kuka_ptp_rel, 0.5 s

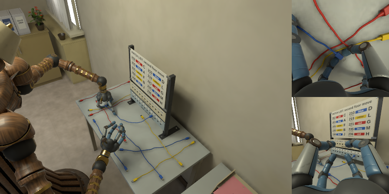R joints 78 59 -134 125 72 35 101, 567 -55 1024, 66 69 30, 66 -34 -67, 50, tips 0 -35 179, 35 0 179, 0 35 179, -34 0 179. L joints 71 80 -113 106 73 -71 57, 585 423 781, 0 0 -100, -96 -29 0, 20, tips 0 20 163, 146 0 157, 0 -20 163, -146 0 157. Torso joints 328. Base. Camera 365 -934 2049, 31 69 -65, 92 -40 2

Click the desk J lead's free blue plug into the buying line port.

R: PTP_REL {A1 -0.04, A2 -0.02, A3 0.05, A4 -0.05, A5 0.03, A6 -0.03, A7 0.02}
L: PTP_REL {A1 -0.07, A2 -0.15, A3 -0.08, A4 -0.20, A5 -0.09, A6 0.07, A7 -0.07}
L: GRIP(0.0)
L: SET_thumb({thumb_x 0.0, thumb_y -5.5, thumb_z -2.3})
L: SET_index({index_x -3.1, index_y 0.0, index_z 3.1})
L: SET_middle({middle_x -0.1, middle_y 8.4, middle_z -4.1})
L: SET_ring({ring_x 3.6, ring_y 0.0, ring_z 3.1})
